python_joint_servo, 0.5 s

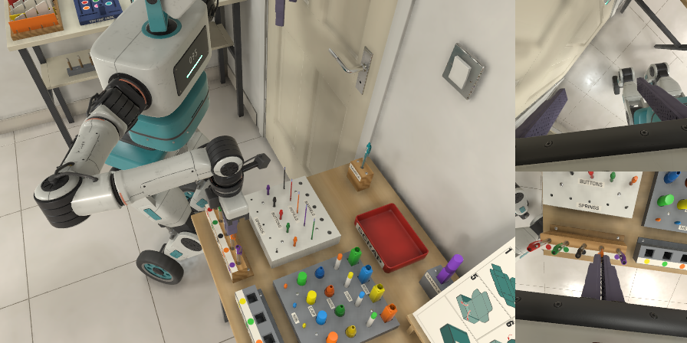R joints 133 72 -121 112 -74 95 -4, 388 -364 117, 0 0 -100, 66 -75 0, 3. L joints -8 125 43 110 -45 103 -139, 316 306 285, 0 0 -100, 0 -100 0, 128. Torso joints 271. Base. Camera 618 -839 988, -20 59 -78, 95 33 0
right.servo_j([2.317, 1.250, -2.104, 1.954, -1.299, 1.664, -0.064])
right.gripper.move(0.003)
left.servo_j([-0.134, 2.187, 0.744, 1.912, -0.782, 1.805, -2.420])
left.gripper.move(0.128)
torso.move(0.271)
base.move(0.000, 0.000, 0.000)

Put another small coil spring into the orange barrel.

right.servo_j([2.311, 1.256, -2.106, 1.958, -1.307, 1.657, -0.065])
right.gripper.move(0.019)
